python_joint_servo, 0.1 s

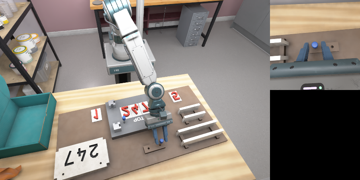R joints 11 43 25 99 85 -15 86, 728 71 76, 64 4 -77, 8 -100 1, 32. Torso joints 528. Base. Camera 953 -95 702, -64 13 -76, 20 98 0
arm.servo_j([0.198, 0.755, 0.434, 1.737, 1.480, -0.263, 1.508])
arm.gripper.move(0.032)
torso.move(0.528)
base.move(0.000, 0.000, 0.000)

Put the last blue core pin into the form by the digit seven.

arm.servo_j([0.201, 0.754, 0.435, 1.736, 1.488, -0.256, 1.490])
arm.gripper.move(0.000)
